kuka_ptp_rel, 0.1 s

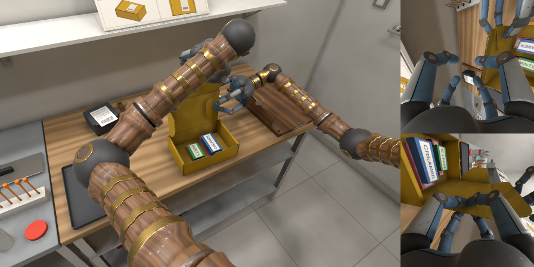R joints 42 45 -53 77 107 -81 -26, 772 -114 1021, 5 96 -27, 72 16 68, 11, tips 0 -14 173, 12 -3 167, -1 16 172, -15 0 172. L joints 18 74 -68 108 35 -103 112, 784 -44 1176, 70 -3 -72, -53 -69 -49, 60, tips 0 38 177, 42 0 179, 0 -42 179, -38 -4 177. Torso joints 345. Base. Camera 164 308 1607, 60 -36 -72, -49 -87 3

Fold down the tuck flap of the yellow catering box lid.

R: GRIP(0.0)
L: PTP_REL {A1 0.26, A2 -0.88, A3 -0.65, A4 1.34, A5 -0.74, A6 -0.52, A7 0.68}
L: GRIP(66.3)
L: SET_thumb({thumb_x 0.0, thumb_y 1.5, thumb_z 0.4})
L: SET_ring({ring_x -0.6, ring_y 1.0, ring_z 1.1})
